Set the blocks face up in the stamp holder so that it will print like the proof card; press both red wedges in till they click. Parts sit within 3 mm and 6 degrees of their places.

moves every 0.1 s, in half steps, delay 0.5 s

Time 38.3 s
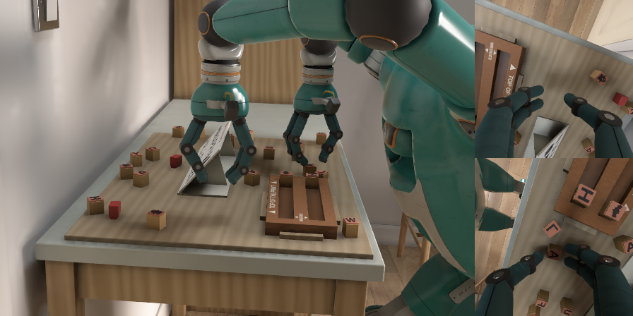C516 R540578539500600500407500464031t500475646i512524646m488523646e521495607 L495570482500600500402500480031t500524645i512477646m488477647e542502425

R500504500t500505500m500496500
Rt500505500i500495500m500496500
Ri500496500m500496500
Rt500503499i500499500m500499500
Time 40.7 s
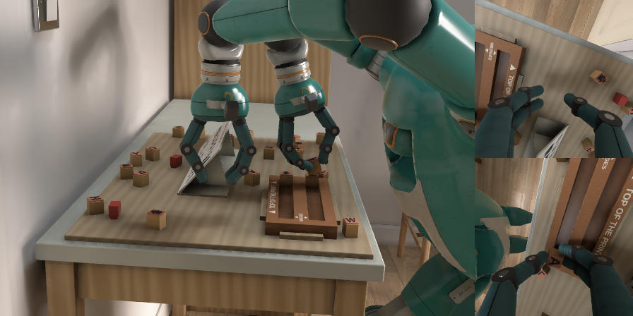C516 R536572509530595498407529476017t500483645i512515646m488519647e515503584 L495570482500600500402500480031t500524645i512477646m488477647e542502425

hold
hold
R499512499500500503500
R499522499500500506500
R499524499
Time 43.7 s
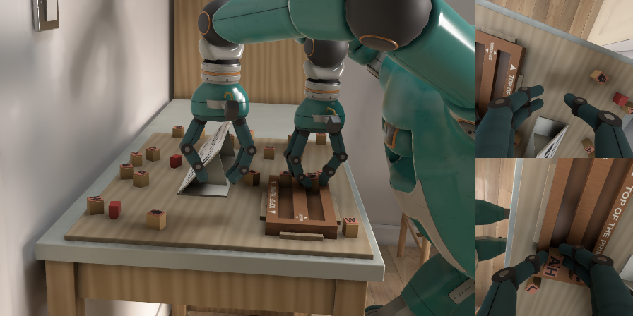C516 R537580510498600501403498477018t500482646i512515646m488519647e521493576 L495570482500600500402500480031t500524645i512477646m488477647e542502425

R481464534
R466460562499502499500i500502500e491506582
R452464582 L500498503
R444466596i500501500 L503496511500502500500
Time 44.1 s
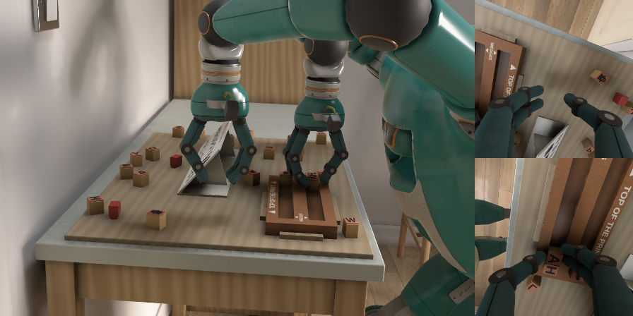C516 R537578510498600501403498477026t500478646i512520646m488523647e521493577 L495570482500600500402500480031t500524645i512477646m488477647e542502425

R443466598 L509488522
R441466599501502499500 L518474551500506500500
R443468600e532508600 L527462579500512500500
R442474602500502500500e538510594 L535462600500514500500
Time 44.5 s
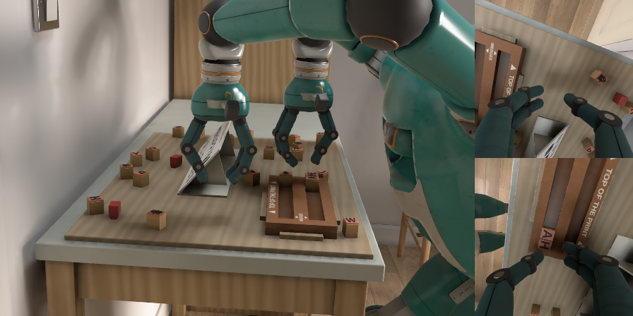C516 R531571520498600500402498478030t500476646i512523647m488523647e520492588 L496570482500600500402500480031t500524645i512477646m488477647e542502425

R441480599e537516585 L539472609500514500500
R441488599501502501500e537520577 L539486615500516500500
R441496599 L538500614501516499500
R440500600501502499500 L541510614501516499500
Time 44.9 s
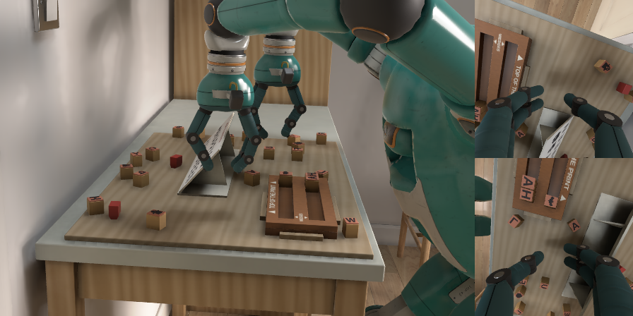C516 R517563544499600500402499479030t500476646i512523647m488523647e525495618 L499565492500600500401500485031t500524645i512477646m488477647e539498430

R440500600 L541516614500514500500e475492598
R441504599500502500500 L539520615500514500500e481494604
R440508600 L541522614500516500500
R440520598500502500500 L539522612501516501500
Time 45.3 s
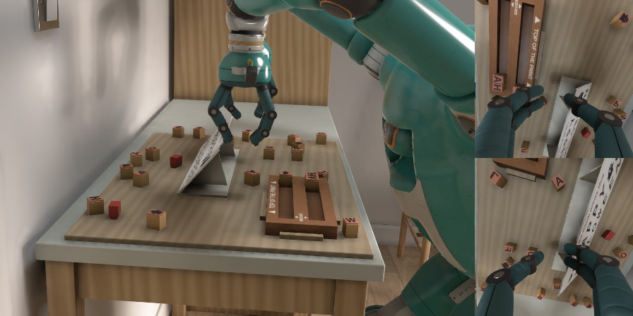C516 R504560566499600500402499480030t500476646i512523647m488523647e533499635 L507561517500600500400500497031t500524645i512477646m488477647e532494447

R440532598e518520525 L539522612501516501500
R446538592501502501500e513516518 L541520614501516499500
R454534580501502501500 L539520612501514499500
R467526555 L539522612501514501500
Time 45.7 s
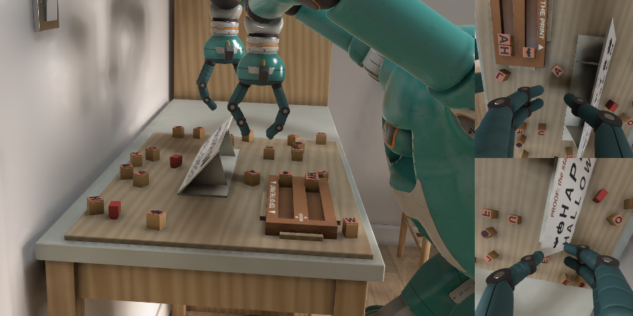C516 R492561588500600500402500481030t500476646i512523647m488523647e539505646 L516565541500600499400500508031t500524645i512477646m488477647e528493469

R481514529 L541522614501516501500
R492506512 L541522614501516501500
L539522612501516501500
L536522604501514501500
